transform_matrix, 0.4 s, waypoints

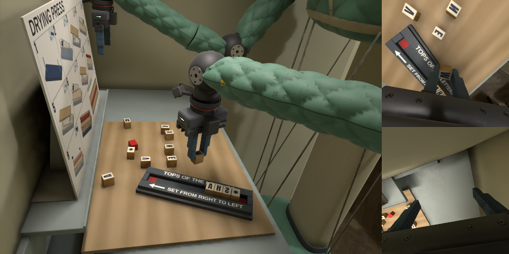R 852 -122 215, 0 0 -100, 0 -100 0, 110. L 554 321 94, 0 0 -100, -88 -47 0, 25. Camera 663 857 487, -13 -85 -51, -99 9 11
right matrix: 1.000 0.000 -0.001 0.852 0.000 -1.000 -0.002 -0.122 -0.001 0.002 -1.000 0.215; gripper: 0.110
left matrix: 0.467 -0.884 0.000 0.554 -0.884 -0.467 0.000 0.321 0.000 0.000 -1.000 0.094; gripper: 0.025

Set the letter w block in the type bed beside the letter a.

right matrix: 1.000 0.000 0.000 0.852 0.000 -1.000 -0.001 -0.122 0.000 0.001 -1.000 0.214
left matrix: 0.887 -0.461 0.001 0.553 -0.461 -0.887 0.004 0.373 -0.001 -0.004 -1.000 0.087; gripper: 0.001
